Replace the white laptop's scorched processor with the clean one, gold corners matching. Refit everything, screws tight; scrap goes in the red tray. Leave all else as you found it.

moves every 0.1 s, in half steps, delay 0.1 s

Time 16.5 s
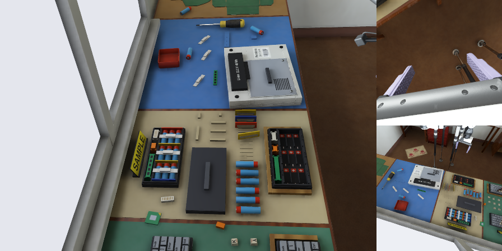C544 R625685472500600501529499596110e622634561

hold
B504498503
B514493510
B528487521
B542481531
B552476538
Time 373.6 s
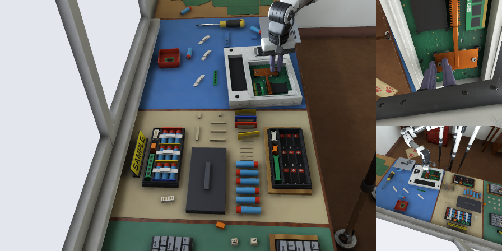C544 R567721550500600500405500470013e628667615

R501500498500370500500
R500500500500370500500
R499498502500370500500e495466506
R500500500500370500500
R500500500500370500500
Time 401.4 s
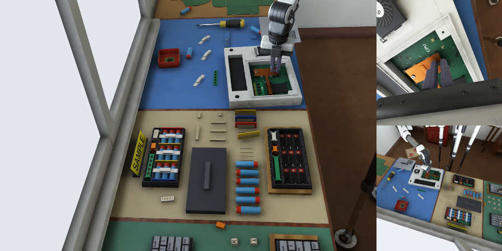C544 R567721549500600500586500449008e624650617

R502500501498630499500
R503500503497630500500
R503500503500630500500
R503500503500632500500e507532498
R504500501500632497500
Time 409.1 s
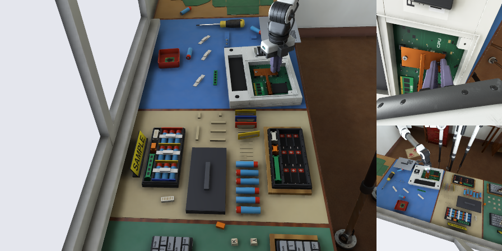C544 R567721549500600500598500517008e623642616

R502500501498630499500
R502500501498632499500
R502500501498632499500e505526504
R502500501500632500500
R502500501500632500500
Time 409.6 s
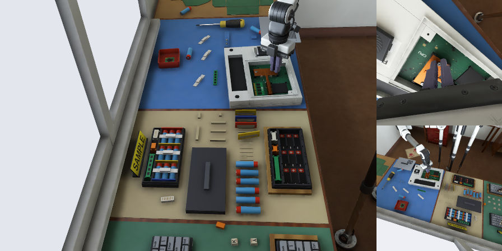C544 R567721550500600500559500419008e624646617

R500500500500632500500
R500500500500632500500
R500500500500632500500
R500500500500632500500
R500500503499632502500
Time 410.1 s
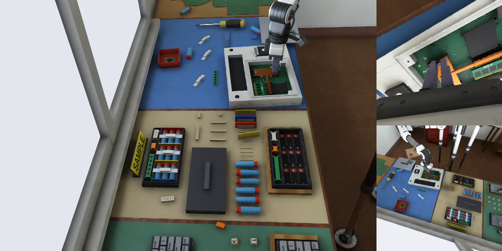C544 R567721549500600500453500412008e624650617

R500500503499632502500
R500500503500632500500
R502500501498632499500
R502502501498630499500
R503502500498622499500
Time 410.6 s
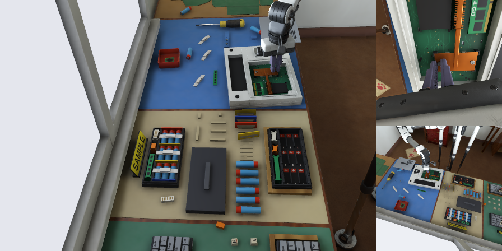C544 R567721550499600500400499504008e626655617

R503502500501582498500
R503500500501536498500
hold
hold
R501500498498500499510
R501500498498500499505
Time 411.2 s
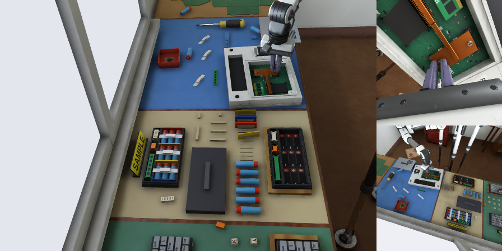C544 R567721550500600501408500539008e626657617

hold
R501500498500498500500
R500500500500492500500
R500498500500456500500
R500498500500416500500e499490502
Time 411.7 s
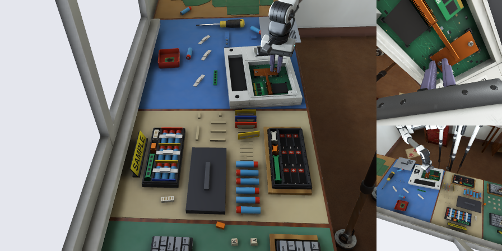C544 R567721550500600500407500536013e626656617

R500498500500392500500
R500500500500388500500
R499500502502386501500
R498502499502394501500
R500502500500430500500
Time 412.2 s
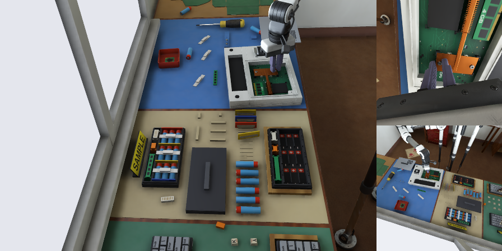C544 R567721550500600500415500448013e625652617

R500502500500470500500
hold
hold
R500500500500502500487
hold
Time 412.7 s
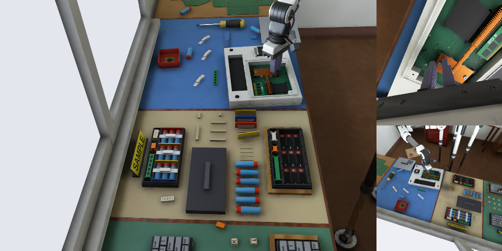C544 R567721550500600500428500431013e625651617

hold
hold
hold
hold
R502500501501506498500
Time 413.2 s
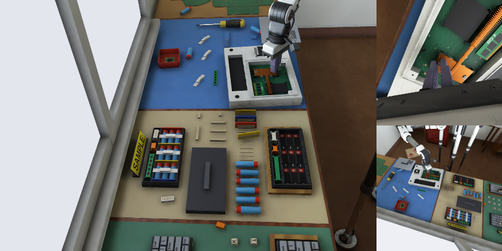C544 R567721550500600500428500431007e625651617

R502500501500542500500
R502500501498584499500
R502500501498612499500e506524500
R502500501500616500500
R502500501500616500500
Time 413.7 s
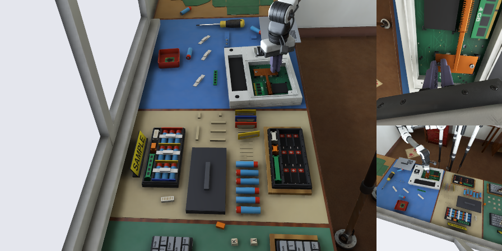C544 R567721550500600500401500490008e625655617

R502500501500610500500
R502500501500572497500
R500500500501532498500
R500500500500506500500
hold
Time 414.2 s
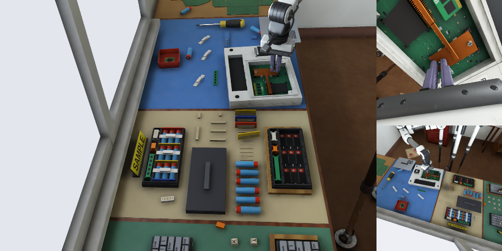C544 R567721550500600500409500541008e626657617

hold
R500500500500500500510
R500500500500500500507
hold
hold
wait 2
